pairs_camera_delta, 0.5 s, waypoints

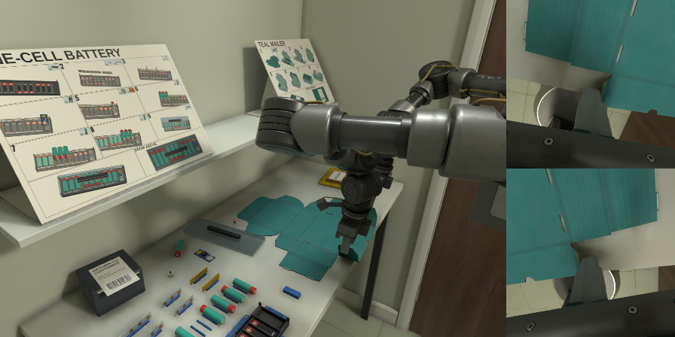R 404 124 1111, -15 93 35, 52 -23 82, 0. L 254 221 887, -3 85 53, 52 -44 73, 0. Base. Camera 613, 0 -92 -39

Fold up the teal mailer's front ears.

R: position x=-1 y=+0 z=-1 rotation rx=-0.4 ry=-0.1 rz=+0.3 grip=+1 | L: position x=+1 y=-1 z=+1 rotation rx=+0.3 ry=+0.2 rz=-0.4 | base forward=+0 left=+0 turn_left=+0.0
